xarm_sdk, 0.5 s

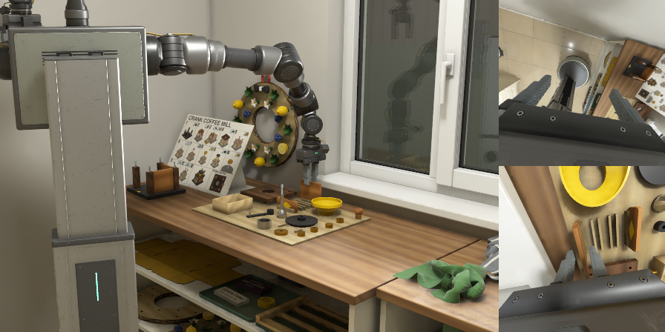R 249 -779 95, 0 0 -100, -43 90 0, 28. L 399 164 563, 0 0 -100, 47 -88 0, 110. Base. Camera -1807 42 666, 94 -27 -23, -28 -96 -1
right.set_servo_cartesian([248.8, -778.9, 94.5, 179.9, -0.1, -154.2])
right.set_gripper_position(214)
left.set_servo_cartesian([398.5, 163.5, 563.4, -179.8, 0.1, 27.8])
left.set_gripper_position(850)
base.move(0.0, 0.0, 0.0)

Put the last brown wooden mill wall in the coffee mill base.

right.set_servo_cartesian([248.1, -779.1, 79.7, 180.0, 0.0, -154.2])
left.set_servo_cartesian([398.6, 163.7, 563.4, -179.8, 0.1, 27.8])
